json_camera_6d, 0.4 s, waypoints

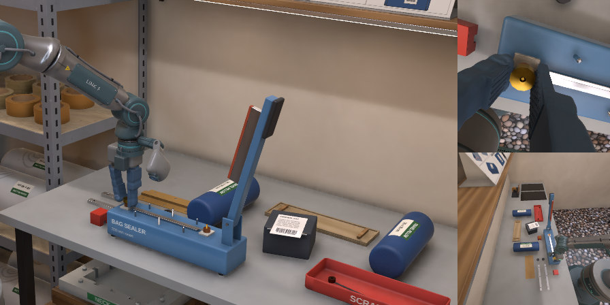R -254 126 1843, -4 94 35, 84 22 -49, 22. Base. Camera 854, 4 -94 -34
{"arm": {"position": [-0.254, 0.126, 1.843], "rotation": [0.538, -0.274, 0.797, 0.842, 0.217, -0.493], "gripper": 0.022}, "base": [0.000, 0.000, 0.000]}

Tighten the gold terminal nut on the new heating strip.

{"arm": {"position": [-0.253, 0.125, 1.843], "rotation": [0.542, -0.271, 0.795, 0.839, 0.219, -0.497], "gripper": 0.032}, "base": [0.000, 0.000, 0.000]}
